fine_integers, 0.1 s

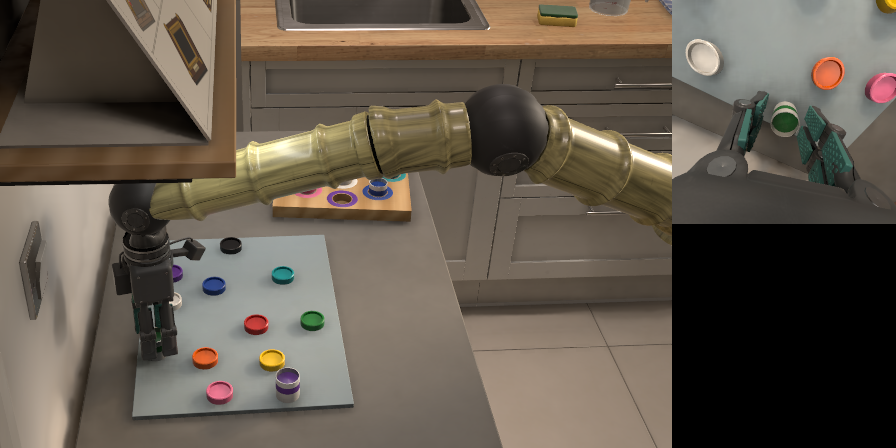R 966 -362 907, 0 -1 -100, 0 100 -1, 50. Camera 1083 715 1833, -28 -78 -56, -95 32 3
96588,-36244,90691,-37,-31376,83,5036

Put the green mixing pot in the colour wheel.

96528,-36199,90748,-34,-31384,87,1031
